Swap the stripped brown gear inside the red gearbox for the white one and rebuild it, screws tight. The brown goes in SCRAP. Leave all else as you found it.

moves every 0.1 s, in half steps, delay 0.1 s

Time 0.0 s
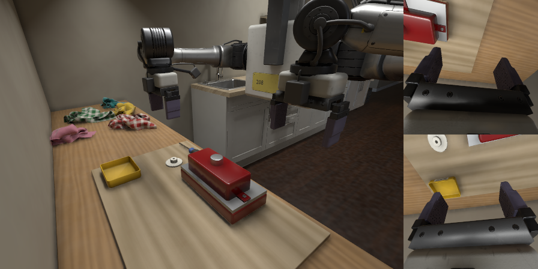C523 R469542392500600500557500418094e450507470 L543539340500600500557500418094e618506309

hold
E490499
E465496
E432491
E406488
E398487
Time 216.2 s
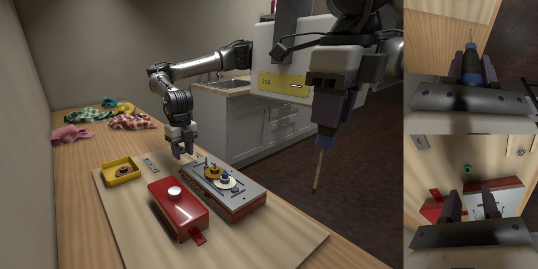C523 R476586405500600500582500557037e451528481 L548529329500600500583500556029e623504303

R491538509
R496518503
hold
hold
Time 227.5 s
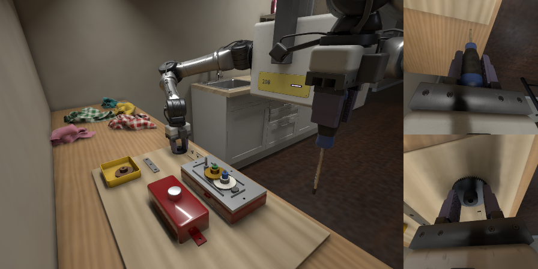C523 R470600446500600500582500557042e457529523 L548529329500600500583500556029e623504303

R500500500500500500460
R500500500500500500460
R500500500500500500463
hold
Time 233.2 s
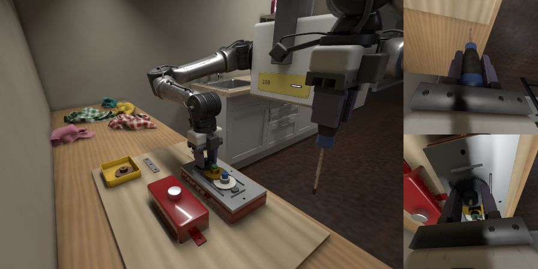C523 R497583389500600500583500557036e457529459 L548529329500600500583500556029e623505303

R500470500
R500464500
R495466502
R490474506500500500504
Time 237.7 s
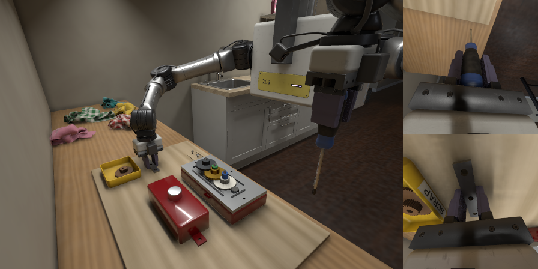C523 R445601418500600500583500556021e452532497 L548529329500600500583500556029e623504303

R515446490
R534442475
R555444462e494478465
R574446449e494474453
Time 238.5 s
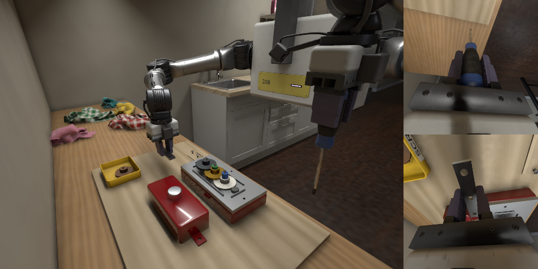C523 R467580404500600500583500556021e451524482 L548529329500600500583500556029e623504303

R588464439
R591476438
R592486437
R591496438e529498406
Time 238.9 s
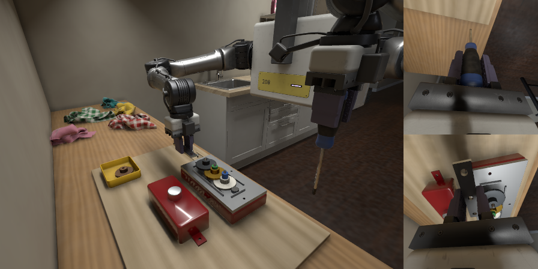C523 R485573392500600500583500556021e454523464 L548529329500600500583500556029e623504303

R587502441
R569508454
R551512466
R526514482
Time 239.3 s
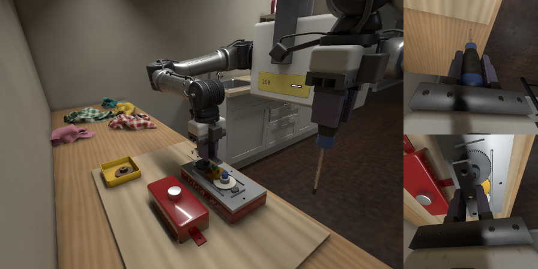C523 R502574381500600500583500556021e460524450 L548529329500600500583500556029e623504303

R510514494
hold
hold
hold
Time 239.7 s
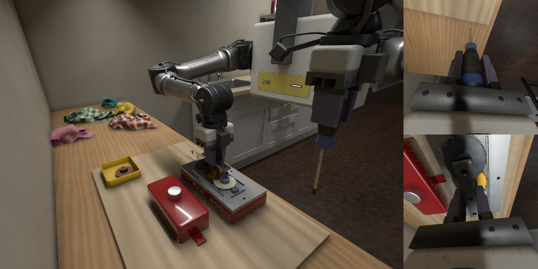C523 R504577379500600500583500556021e461526449 L548529329500600500583500556029e623504303

hold
R500500500500498500500
hold
R498502499
R498506499
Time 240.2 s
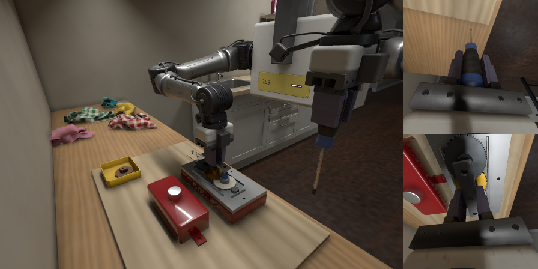C523 R504577379500600500582500557021e461526449 L548529329500600500583500556029e623504303

R500508500
R500508500
R500508500
R500510500
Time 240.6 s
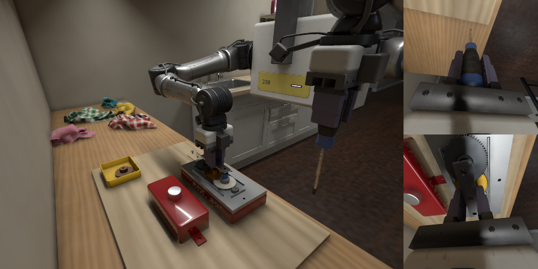C523 R504578379500600500582500557021e461527449 L548529329500600500583500556029e623504303

R500508500
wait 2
R500500500
R500502500
hold
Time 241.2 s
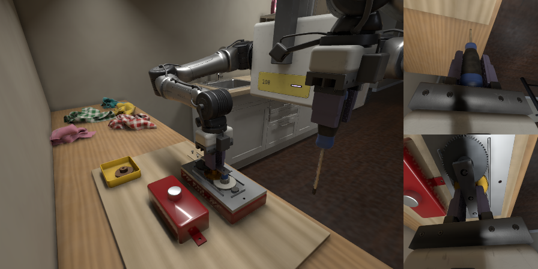C523 R504580379500600500582500557021e461528449 L548529329500600500583500556029e623504303

R498502499500500500513
hold
hold
R500500500
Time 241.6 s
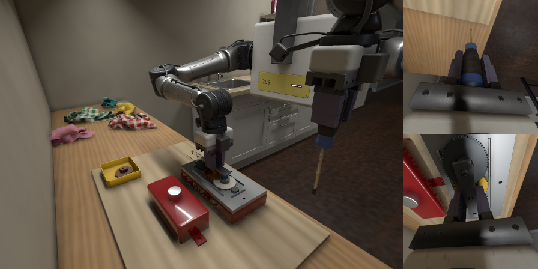C523 R504580379500600500582500557023e461528449 L548529329500600500583500556029e623504303

hold
hold
hold
R500494500
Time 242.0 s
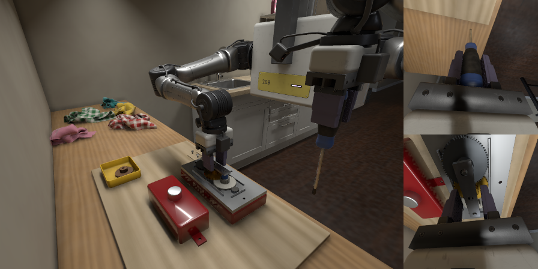C523 R504580379500600500582500557034e461528449 L548529329500600500583500556029e623504303

R500486500
R500478500
R498474499500500500523
R489476491
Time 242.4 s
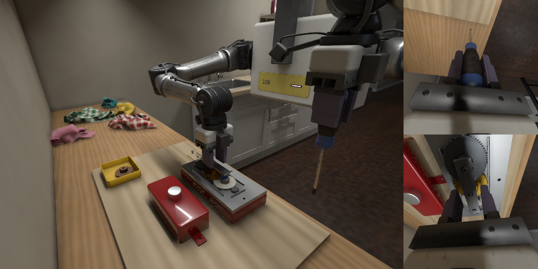C523 R504576379500600500582500557034e461526449 L548529329500600500583500556029e623504303

R477482483
R458490468
R441498454
R426508443
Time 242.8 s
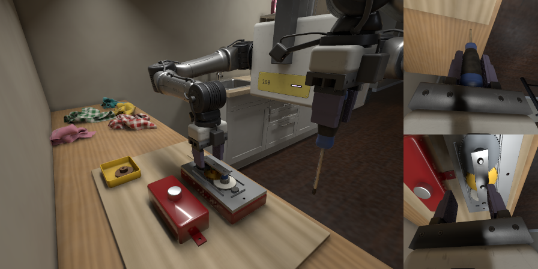C523 R496574373500600500582500557057e461524447 L548529329500600500583500556029e623504303

R422516439
R424522440e519498465
R431522446
R445516458
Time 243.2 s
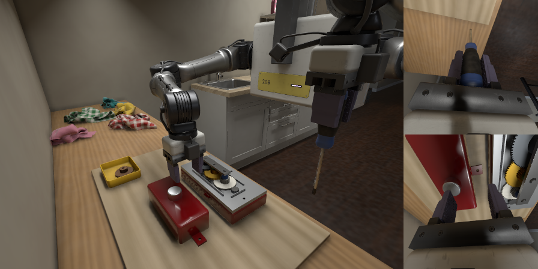C523 R481577361501600500582499557057e465524441 L548529329500600500583500556029e623504303

R464512473
R484506487
R496502495
hold
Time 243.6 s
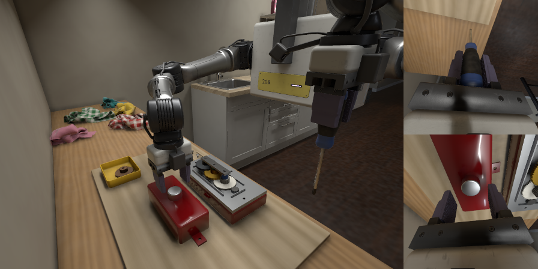C523 R476579358500600500582500557057e467525439 L548529329500600500583500556029e623504303

hold
R500508500
R500516500
R501526498
R501532498
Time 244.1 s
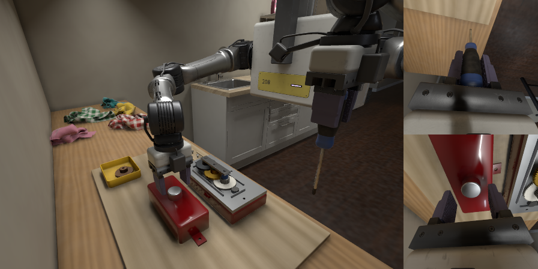C523 R476582358500600500582500557057e467526438 L548529329500600500583500556029e623504303

R500534500
R502530501
R502520501500502500500
R500512500
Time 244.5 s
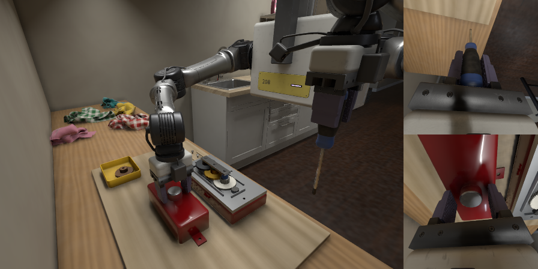C523 R476588358500600500583500557057e468530438 L548529329500600500583500556029e623504303

hold
R500502500
R500500500500500500460
R500500500500500500460
